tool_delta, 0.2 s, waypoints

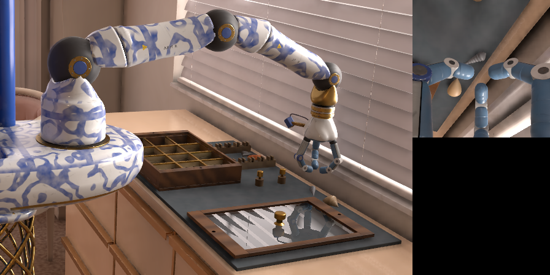R 323 550 1676, 0 100 0, 90 0 44, 22, tips 0 -19 133, 16 9 133, -16 9 133. Base. Camera 614, 2 27 96, 100 -7 0

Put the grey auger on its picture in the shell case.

R501498529500500501501t500500500i500500500m500500501 B500500500
